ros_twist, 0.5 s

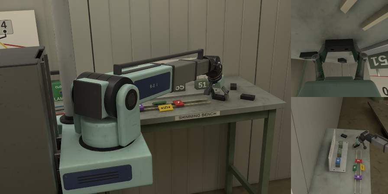R 679 622 17, 38 32 -87, -65 76 0, 66. Base. Camera -3 -839 578, 18 93 -33, 98 -21 -4

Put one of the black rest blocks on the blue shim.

twist: {linear: {x: -0.040, y: 0.015, z: 0.076}, angular: {x: 0.00, y: 0.00, z: 0.09}}
gripper: {position: 0.056}
cmd_vel: {linear: {x: 0.000, y: 0.000}, angular: {z: 0.000}}
